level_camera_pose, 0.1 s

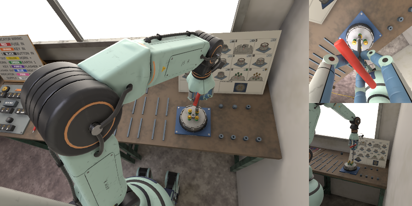R 71 586 332, 0 100 0, 11 0 -99, 5, tips 0 -12 146, 8 4 147, -9 4 147. Base. Camera 810, -16 87 47, 98 18 0
R518646333500600500511500401005t500500500i500500500m500500500 B500500500

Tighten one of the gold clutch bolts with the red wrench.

R518646333500600500557500418000t500512494i486492492m512492492
